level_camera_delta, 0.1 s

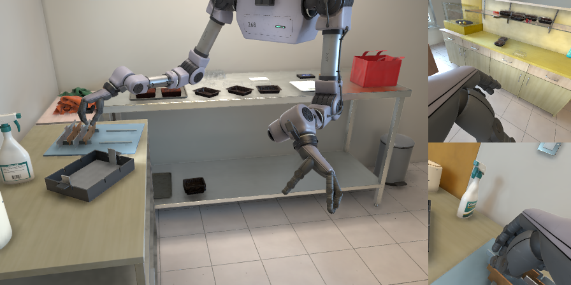R -480 485 1257, -19 92 -33, -88 -31 -36, 6, tips 15 37 124, 21 58 125, 5 58 125, -11 40 65, -27 38 59. L 234 491 737, -40 77 -50, -83 -7 55, 96, tips 15 12 123, 26 -105 124, 5 -106 125, -16 -106 122, -40 -102 103. Base. Camera 595, 0 42 91, 100 0 0

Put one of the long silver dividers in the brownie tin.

R472500533500518493502t500499500i500501500m500500500r500500501l500500501 L500500500 B500500500
